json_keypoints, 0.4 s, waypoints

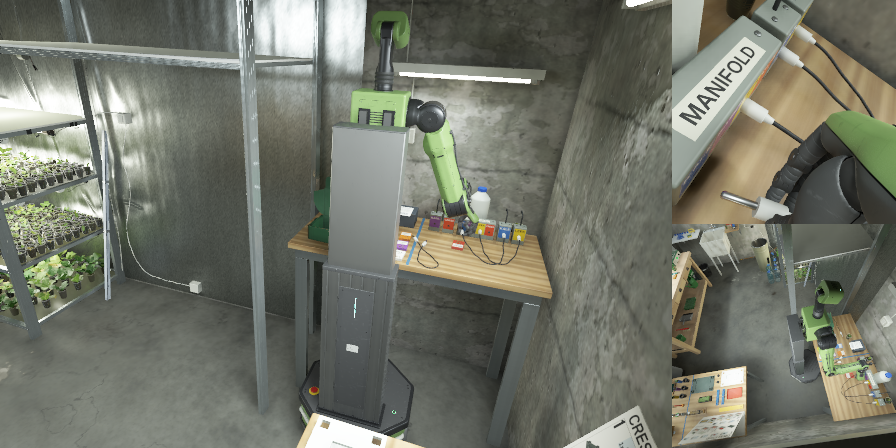R 402 -359 933, 3 25 -97, -8 -96 -26, 9, tips 15 33 125, 23 56 126, 5 57 125, -10 42 56. Base. Camera -1387 -258 1688, 88 25 -40, 29 -96 4
{"arm": {"points": [398.2, -389.4, 1049.0, 403.6, -344.9, 936.7, 401.2, -372.9, 929.3], "thumb": [14.8, 32.6, 124.9], "index": [23.3, 56.4, 126.2], "middle": [5.5, 56.9, 125.2], "ring": [-10.0, 42.1, 55.7]}, "base": [0.0, 0.0, 0.000]}

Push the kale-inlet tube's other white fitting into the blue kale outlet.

{"arm": {"points": [405.4, -391.5, 1042.2, 412.1, -350.2, 929.3, 408.5, -369.3, 923.9], "thumb": [15.8, 54.6, 116.9], "index": [21.1, 42.6, 121.2], "middle": [5.5, 48.9, 121.2], "ring": [-10.0, 42.1, 55.6]}, "base": [0.0, 0.0, 0.001]}
